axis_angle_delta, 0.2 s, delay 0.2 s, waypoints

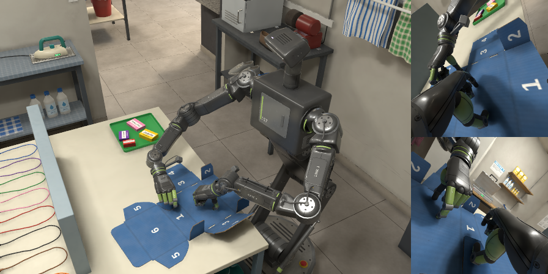R 560 -58 26, 12 51 -85, 20 83 53, 28, tips 16 17 107, 16 76 107, 6 44 74, -10 40 66, -22 39 60. L 440 0 10, 0 0 -100, -44 90 0, 41, tips 14 -9 116, 15 -86 118, 6 -44 74, -10 -40 66, -22 -39 60. Base. Camera 1084 893 1180, -47 -65 -60, -81 59 0

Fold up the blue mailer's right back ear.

right position: 0.1 -0.6 0.8; rotation: 0.99 0.04 0.15 0.7; gripper: 2.8; thumb: 0.0 0.1 -0.1; index: 0.0 0.0 0.1; middle: 0.0 0.0 0.0; little: 0.0 0.0 0.0
left position: -0.2 0.1 -1.4; rotation: -0.18 0.97 -0.14 0.6; gripper: 2.6; thumb: 0.1 -0.6 0.1; index: 0.1 0.0 0.1; middle: 0.0 0.0 0.0; ring: 0.0 0.0 0.0; little: 0.0 0.0 0.0
base: 0.0 0.0 0.0
